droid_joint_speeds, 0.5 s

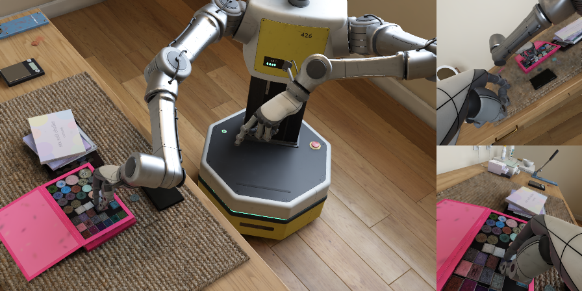R joints 94 39 -106 42 90 -105 160, 781 -453 42, 23 -22 -95, -75 -67 -2, 0, tips 17 39 134, 17 61 135, 7 47 75, -11 44 67. L joints 111 52 -86 119 72 -48 63, 596 -61 184, 12 -12 -99, -71 68 -17, 0, tips 27 -85 102, 31 -119 131, 6 -44 71, -10 -41 63. Torso joints 444. Camera 1711 -99 1319, -68 -4 -73, -14 99 8

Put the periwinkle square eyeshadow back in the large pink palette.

[-0.02, -0.04, 0.00, -0.09, -0.01, 0.01, -0.05, 1.00, 0.000, 0.000, 0.000, 0.000, 0.000, 0.000, 0.000, 0.000, 0.000, 0.000, 0.000, 0.000, 0.00, 0.00, 0.00, 0.00, 0.00, 0.00, 0.00, 1.00, 0.000, 0.000, 0.000, 0.000, 0.000, 0.000, 0.000, 0.000, 0.000, 0.000, 0.000, 0.000, 0.000]
